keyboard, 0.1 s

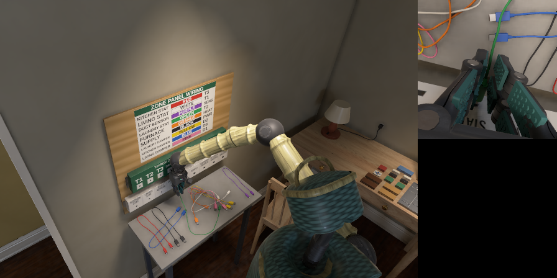R -108 1199 1031, -3 100 3, -77 0 -64, 12. Camera 1332, 3 63 78, 100 -5 0

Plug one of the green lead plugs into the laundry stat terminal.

> d2 s3 x11
